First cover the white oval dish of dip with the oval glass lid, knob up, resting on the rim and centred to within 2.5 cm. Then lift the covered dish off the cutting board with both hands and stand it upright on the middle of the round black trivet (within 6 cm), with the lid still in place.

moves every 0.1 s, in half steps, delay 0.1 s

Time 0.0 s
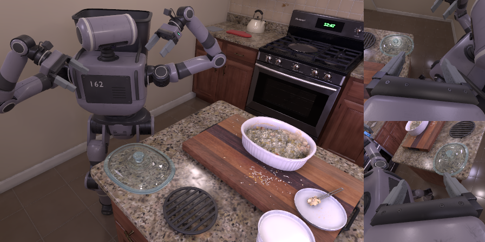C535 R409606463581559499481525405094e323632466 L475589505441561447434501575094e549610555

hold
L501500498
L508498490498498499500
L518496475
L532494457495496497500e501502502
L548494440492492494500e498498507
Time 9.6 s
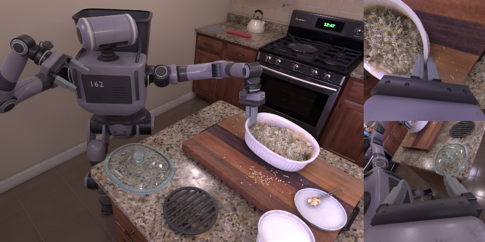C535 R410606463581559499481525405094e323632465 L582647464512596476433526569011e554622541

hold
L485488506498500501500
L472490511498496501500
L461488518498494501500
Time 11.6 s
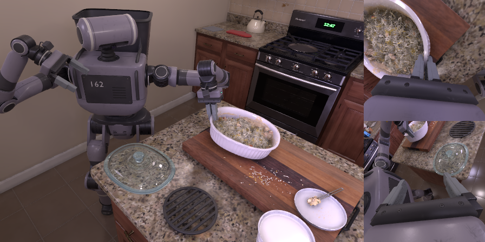C535 R410606463581559499481525405094e322632466 L540646464521596482411526536011e554628530

L479488497500496500500
L480488495500496500500
L476488494500494500500
Re499500498 L462490489501492502500e495486474
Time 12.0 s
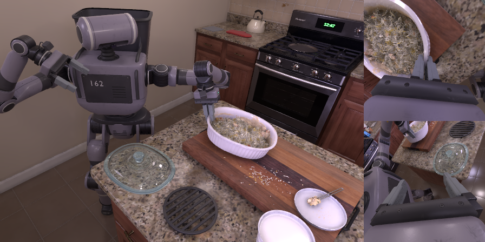C535 R410606463581559499480525405094e322632466 L536646463522596483409527533011e554627527

L453490485501488502500e493482465
L445488481500486500500e491476459
L439488479498486501500e487474452
L434488476499486502500e484474446
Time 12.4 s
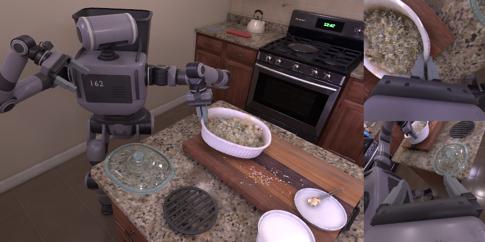C535 R410607463581559499480525405094e323632466 L527646459524596486407527523011e552623518

L434490476501486502500e482474445
L435490480501488502500e478474446
L433490482500490500500e479474452
L432488485498492501500e474462457
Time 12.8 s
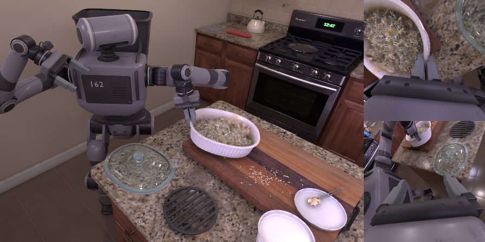C535 R410606463581559499480525405094e323632465 L515646454526596489404527512011e548617507

L432488487499494502500e471458462
L433490490499496502500e471456468
L434490492500496500500e467450469
L439490495e469452475
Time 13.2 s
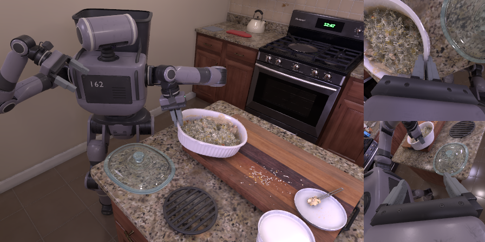C535 R410606463581559499480525405094e323632465 L501646451526596490404527506011e541608499

L446492498500498500500e470458481
L461502500499500498500e476466488
L473510501498500494500e480478487
L482516501498500492500e486490487
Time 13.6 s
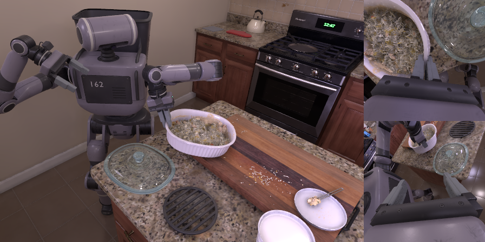C535 R410606463581559499481525405094e323632465 L492648450528595490404529504011e536601495

L486518502500502492500e488496485
L488518501500502492500e488498485
L490518501499502490500e488500485
L492510502e491500490
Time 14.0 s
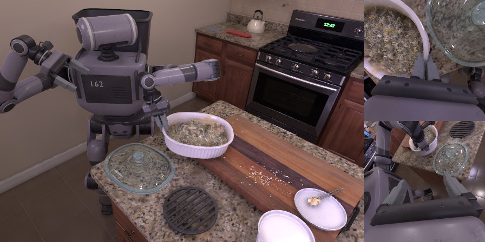C535 R410606463581559499481525405094e323632466 L490653450534593490406535504011e534601492

Le497500497
L496494501
hold
L498502501500502500539
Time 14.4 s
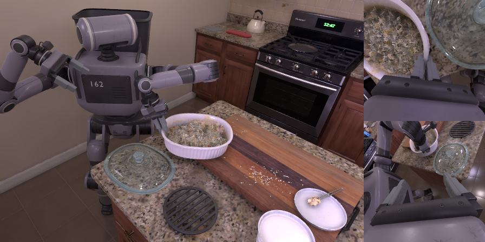C535 R410606463581559499481525405094e323632466 L489655450537592489407537504011e532601491

hold
hold
hold
hold
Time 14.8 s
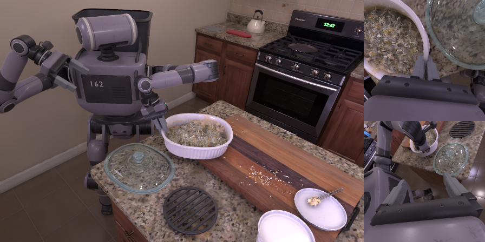C535 R410606463581559499481525405094e323632466 L489655450537592489407538504031e532601491

hold
L502502501
L501478502e494476510
L496450501500500500525e487450520
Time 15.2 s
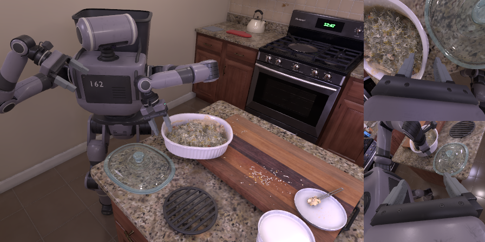C535 R410606463581559499481525405094e323632466 L489653450537592489407537504050e532600492

L484446488491496504500e486454518
L471462475478492512500
L464484464471492514500
L463498460467490515500
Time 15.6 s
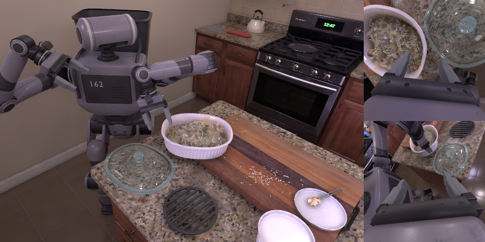C535 R409606463581559499481525405094e323632465 L484645446532592478405531495075e529593494

L461508461467490517500
L458510459467490517500
L458512457467490517500
L456516458469492514500
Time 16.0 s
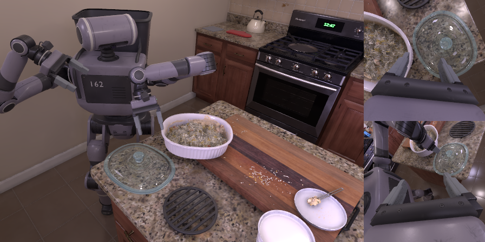C535 R409606463581559499481525405094e323632465 L475647437524588458403517482075e527594491

L458518457469492514500
L458518459471490514500
L466516465474492513500e478500481
L475512476482496509500
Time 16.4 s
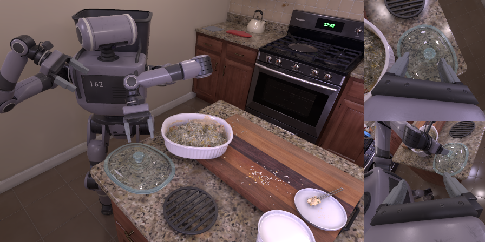C535 R409606463581559499481525405094e323632465 L467651428519579442404503473075e523595486

L486504487489498505500
hold
hold
L504518491
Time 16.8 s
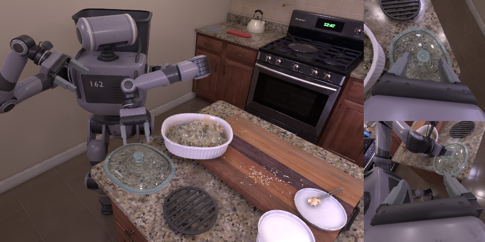C535 R409606463581559499481525405094e323632466 L465652426518576438404500472075e522595485

L508536481
L508546475
L508544475
L507540480
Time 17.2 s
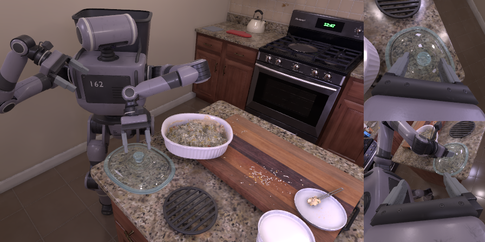C535 R409606463581559499481525405094e323632466 L466660422518577438404500472075e522600482

L506536482
L503522489
hold
hold
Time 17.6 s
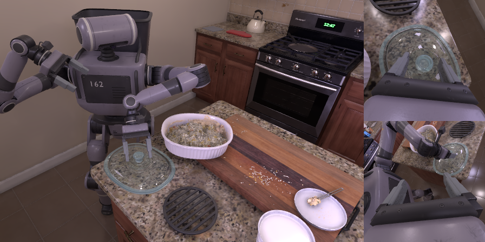C535 R409606463581559499481525405094e323632466 L467665419518576438404500472075e522603480

L500498500500500500460
L500500500500500500460
L500500500500500500460
L500500500500500500460
L500500500500500500460
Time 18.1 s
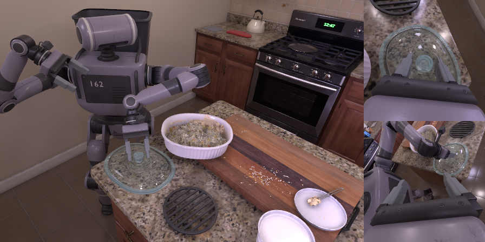C535 R409606463581559499481525405094e323632466 L467665420518576438404500472042e522603480

L500500500500500500490
L500500500500500500490
L500500500500500500490
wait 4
L485482489
L470462479
L462436475e467468494
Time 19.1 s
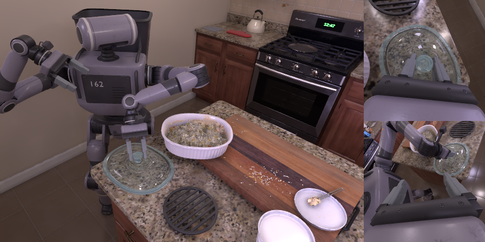C535 R410606463581559499481525405094e323632465 L465663417518577439404500472042e519602479

L468416481e469460502
L480400489496494501500e475458508
L493394496496486501500e476458512
L510396506498478501500e482458517
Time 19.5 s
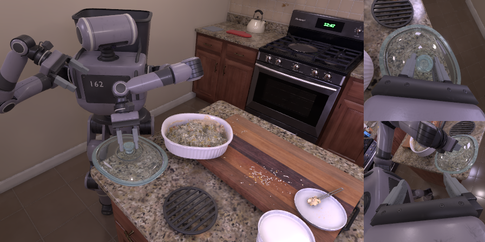C535 R410606463581559499481525405094e323632465 L460644414521577439406500467042e513593480

L529406517498474501500e493462522
L560440532498476501500e525476533
L586476544498478501500e554494542
L597496549500480500500e566506547
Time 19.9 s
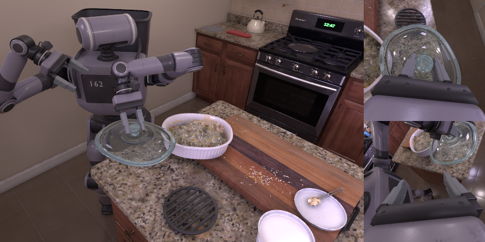C535 R409606463581559499481525405094e323632466 L472631420531577444413499451042e518588487

L597498549499480498500e565512549
L596498550499480498500e563516552
L596498551500480500500e562520554
L596496551500480500500e560526557
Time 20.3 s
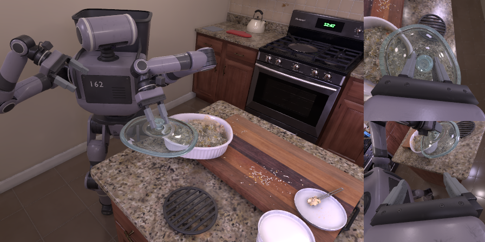C535 R409606463581559499481525405094e323632465 L492631431539577449421500439042e532592498

L596498551500480500500e556532558
L594498550498480501500e552536559
L594498550498480501500e549540560
L586496546500482500500
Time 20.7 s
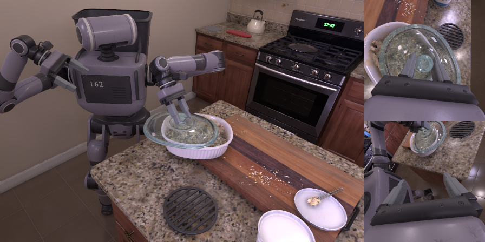C535 R410606463581559499481525405094e323632466 L513631441546577455431499428042e544600511

L575498541500484500500
L551506528499488498500
L529514515
L510510506
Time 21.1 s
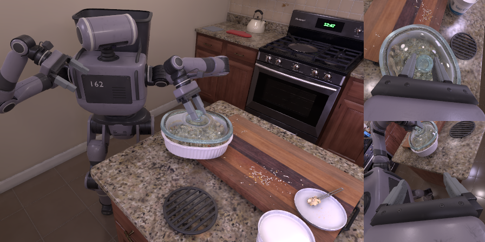C535 R410606463581559499481525405094e323632466 L525633448550577459437499422042e549607518

hold
hold
hold
L498496501500498500500
L499496502
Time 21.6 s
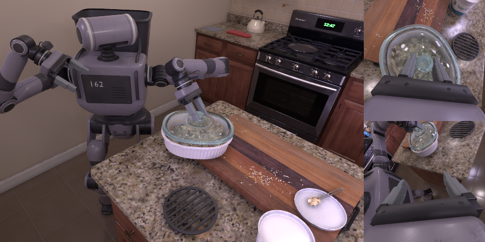C535 R410606463581559499481525405094e323632465 L525634448550577459437499422042e549608518

L497504505
L495512505
L495516505
L497516503
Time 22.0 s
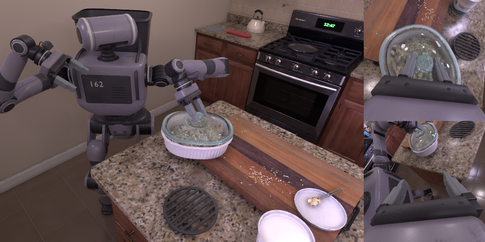C535 R410606463581559499481525405094e323632465 L525636448550577460438499422042e549609518

hold
hold
hold
L500502500500500500533
hold
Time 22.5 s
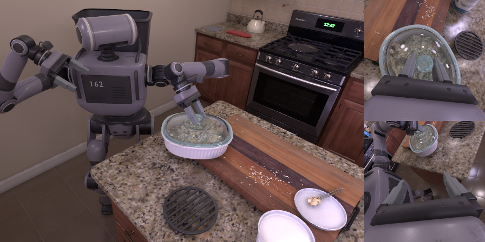C535 R409606463581559499481525405094e323632465 L525638449551576460438500422042e550609518

hold
hold
hold
hold
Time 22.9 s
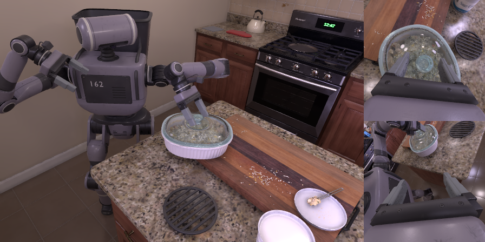C535 R409606463581559499481525405094e323632466 L525638449551576460438500422075e550609518

R506504498503502497460 L500494500501504502500
R519510493509506496460 L498482501500508500500
R532518488516510492460 L498468501500512500500
R542524485523514486500 L498458501498518501500
R547530482527518483500 L503454503495518503500
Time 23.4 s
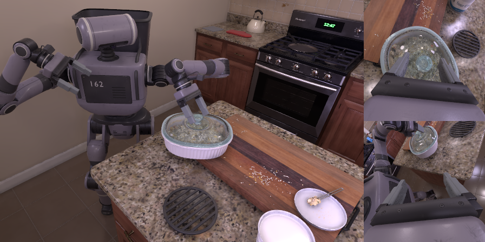C535 R414609461584555499477534409080e324637465 L524633449547577457433500426075e550610520

R551532481527518485475 L512452507489514507500
R553532480527518485500 L523460510487508512500
R553532480528518482500 L530472511485502514500
R553532480528518482500 L532480512483498515500
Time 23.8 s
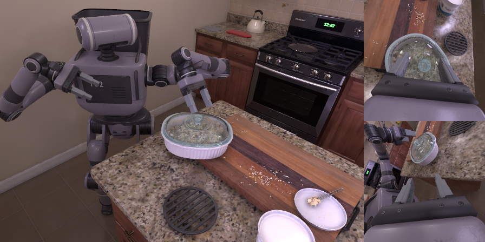C535 R425616457589545498471555422054e328645465 L528624450538576447427489433075e553615526

R553532480528518482500 L532484512483496515500
R550532479527518483500 L532486512484496517500
R550534479527518485500 L532486510484496517500
R550534479529518484500 L532486512483496515465
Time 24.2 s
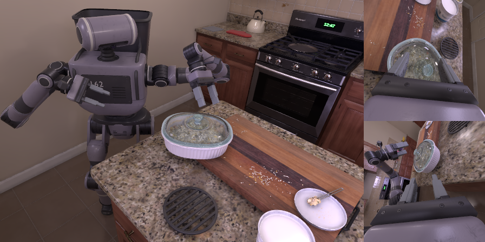C535 R437623453594534494470573439040e333653465 L534621453531572438431473433075e554624533

R552532478528520482500 L532486512483494515500
R550532479527520483500 L532486512483494515500
R550532479527518485500 L532488512483496515500
R550534477529518484500 L532490512483496515500
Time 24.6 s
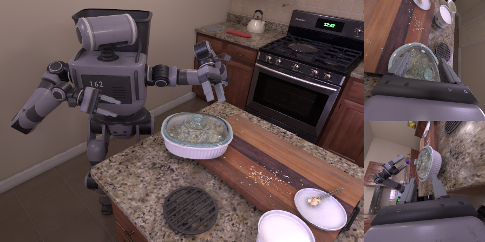C535 R448630449596524487473588460040e341662467 L541618456526567431437457435064e555632538

R550534479528518482500 L532492512484496517500
R550534479527518483500 L530490513484496517500e496530526
R550534479527518485500 L530490513483496515500e495528530
R546532478527518485500 L530492511485496512500
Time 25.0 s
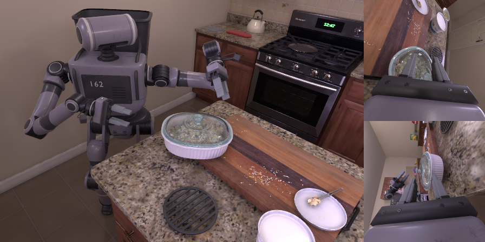C535 R459637444596516478480597483040e351672471 L548616458520561423445442440040e554639543

R541528481523516486500 L525494508487498512500
R533524485520512489500 L519496508490498509500
R524516490513508493500 L514496507493498506500
R513510493507506496500 L509496504495498503500
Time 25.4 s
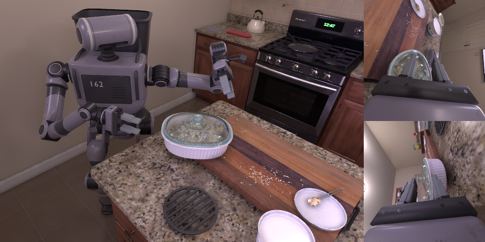C535 R467643440595511471489599501040e360678476 L553614460517555418451433444040e553643546

hold
hold
hold
L499502498501502502500
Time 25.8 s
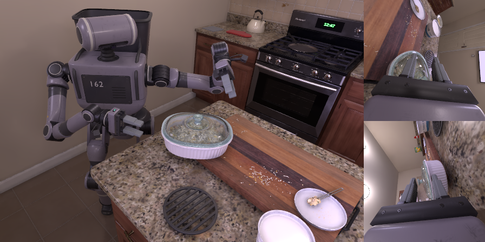C535 R468643440594511469490599503040e361679477 L554614461517554417452431445040e553644546

L495506497501506502500
L485514491501510504500
L476524488500518506500e496508516
L469534483498524509500e493510529
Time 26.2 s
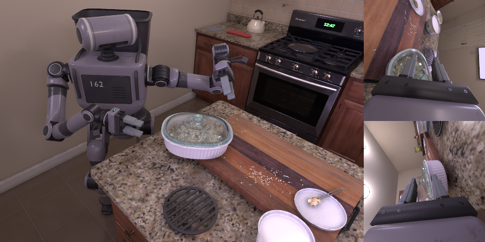C535 R468643440594511469490599503040e361679477 L551617459509554416450430449040e552645548

L463538485495528514500e491512536
L457538486492530519500e489512536
L456536491490530523500e487510545
L462530496487526528500e484502556
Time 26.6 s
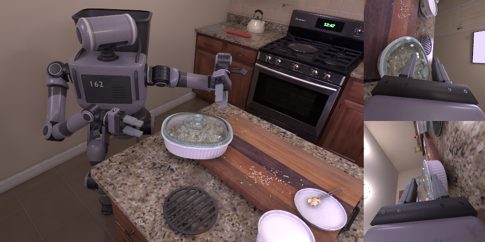C535 R468643440594511469490599503040e361679477 L542625456484549414450421464040e550647556

L473520501481520532500e480496559
L488510503478510533500e478490559
L506504507478500535500e477482562
L525498510478490533500e473474565
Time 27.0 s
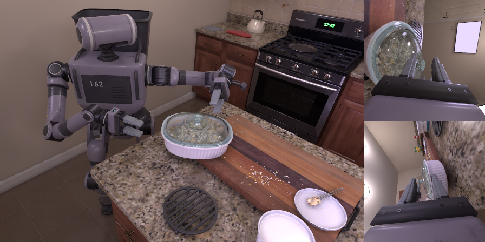C535 R468644440594511469490599503040e361679477 L540628456468530410469407480040e545645569

L547494513479480530500e472464561
L562496515482472527500e471460557
L573498518487466522500e473458548
L578500521490462517500e474456542
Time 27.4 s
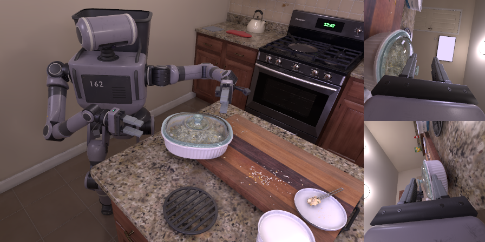C535 R468643440595511469490599503040e361679477 L552627460483512402491401489040e539636581

L576502524493464512500e478456533
L569506526496466509500e480462526
L560506524500472506500e482468519
L544504519501478504500e487474514
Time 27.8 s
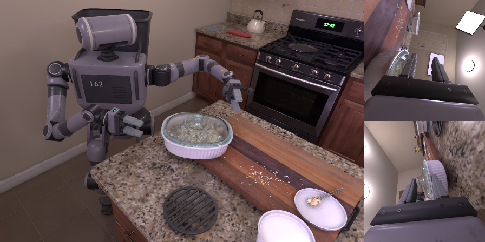C535 R468643440595511469490599503040e361678477 L567628465507509401500400491040e535628586

L528504511501486502500e492482508
L510502506
L502500501
hold
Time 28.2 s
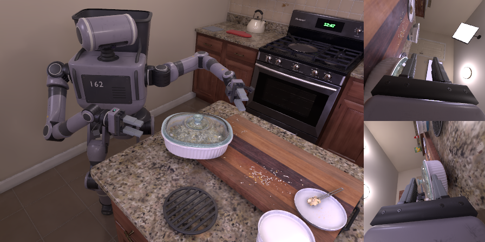C535 R468643440594511469490599503040e361679477 L571629467513509401501400491040e534626587

hold
R521508494 L493524496
R541518489 L485550491
R553522488 L483564490
R550520487 L481562490
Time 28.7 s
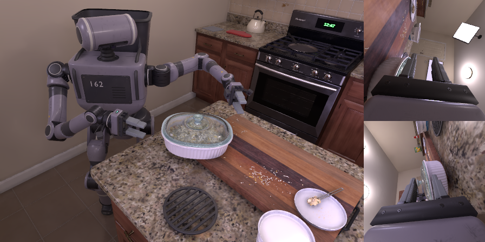C535 R474646438595511469490599503040e366678477 L569636466513509401501400491040e534632587

R545516490 L479560491
R539514492 L479554489
R534508495 L477536490
R529502499 L472518489
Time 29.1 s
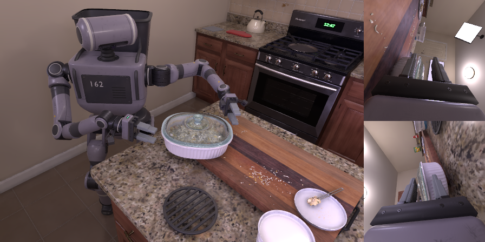C535 R483649436595511469490599503040e373677478 L564648464513509401501400491040e534639586

R525500502 L472508489
R525500502 L473502491
R515500500 L482500494
hold
